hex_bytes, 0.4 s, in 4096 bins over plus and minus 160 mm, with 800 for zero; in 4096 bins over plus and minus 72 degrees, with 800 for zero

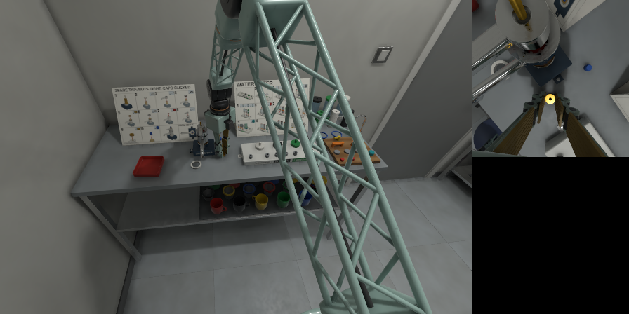R -68 711 785, 0 100 0, 62 0 79, 26. Camera 737, 0 69 72, 100 0 0

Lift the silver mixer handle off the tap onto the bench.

8018017AC80280080FB56
